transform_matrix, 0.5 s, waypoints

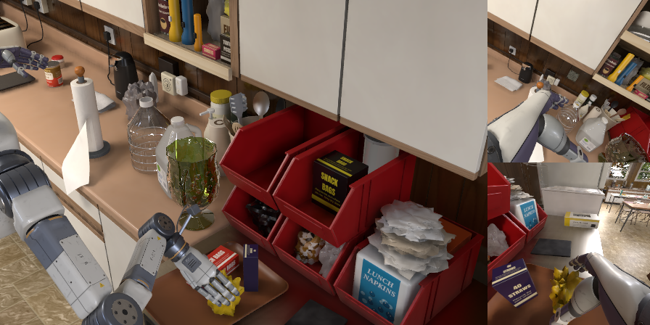R 443 -415 99, 53 -5 -85, -10 -100 0, 96, tips 15 -11 123, 21 106 124, 4 105 125, -13 106 122, -28 104 103. L 387 412 467, 50 -73 -46, -83 -56 0, 96, tips 15 12 123, 21 -106 124, 4 -106 125, -13 -107 122, -28 -104 102. Camera -243 -1304 1152, 56 64 -52, 75 -66 -2
right matrix: 0.842 -0.097 0.530 0.443 -0.081 -0.995 -0.054 -0.415 0.533 0.002 -0.846 0.099; gripper: 0.096; thumb: 0.015 -0.011 0.123; index: 0.021 0.106 0.124; middle: 0.004 0.105 0.125; ring: -0.013 0.106 0.122; little: -0.028 0.104 0.103
left matrix: 0.262 -0.826 0.500 0.387 -0.384 -0.564 -0.731 0.412 0.886 -0.001 -0.464 0.467; gripper: 0.096; thumb: 0.015 0.012 0.123; index: 0.021 -0.106 0.124; middle: 0.004 -0.106 0.125; ring: -0.013 -0.107 0.122; little: -0.028 -0.104 0.102

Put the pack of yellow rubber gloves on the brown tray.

right matrix: 0.842 -0.097 0.530 0.429 -0.081 -0.995 -0.054 -0.444 0.533 0.002 -0.846 0.187; thumb: 0.015 -0.012 0.124; middle: 0.004 0.107 0.125; little: -0.028 0.105 0.102
left matrix: 0.261 -0.826 0.500 0.386 -0.384 -0.564 -0.731 0.412 0.886 -0.001 -0.464 0.467
